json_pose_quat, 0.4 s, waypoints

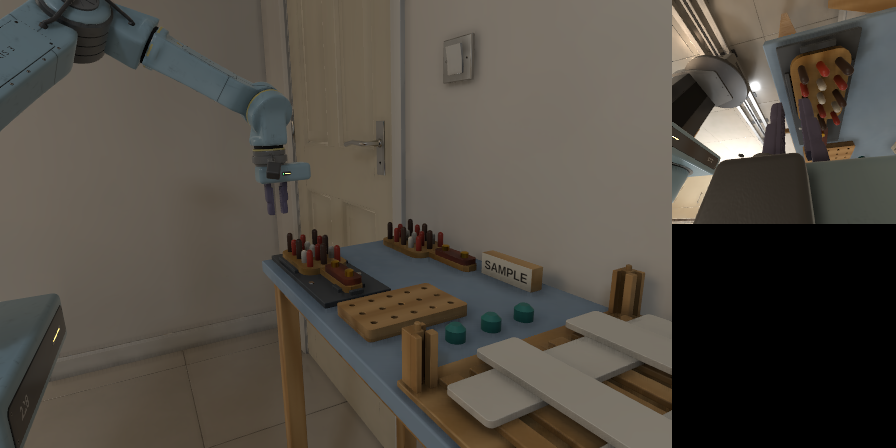R 558 272 117, 1 0 -100, 100 2 1, 15. Base. Camera 342 -554 278, 38 90 -23, 92 -40 -4
{"arm": {"position": [0.558, 0.272, 0.117], "rotation": [0.004, 0.699, 0.715, 0.002], "gripper": 0.015}, "base": [0.000, 0.000, 0.000]}

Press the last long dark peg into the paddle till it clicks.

{"arm": {"position": [0.507, 0.272, 0.160], "rotation": [0.004, 0.699, 0.715, 0.001]}}
